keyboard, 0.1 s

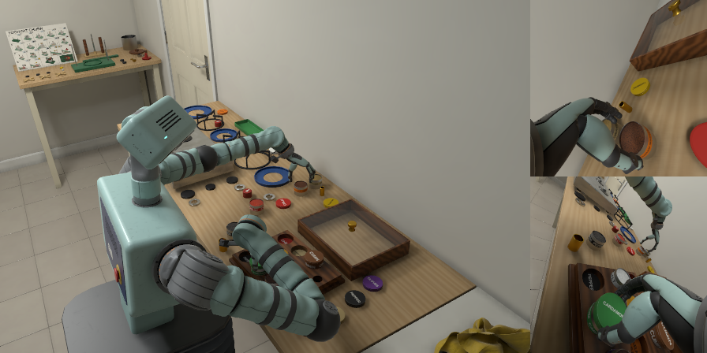R -53 900 1037, 0 100 0, 29 0 96, 51, tips 12 7 104, 20 71 106, 5 71 105. L 101 907 1500, 0 100 0, -100 0 3, 63, tips 13 -1 105, 20 -77 105, 6 -77 105. Base. Camera 969, -2 51 86, 100 4 0

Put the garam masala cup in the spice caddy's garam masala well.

R> f3 x15 thumb -1 -7 1 index 1 4 0 middle 0 4 1 L> f7 x7 thumb 0 -4 0 index 0 4 0 middle 0 5 0
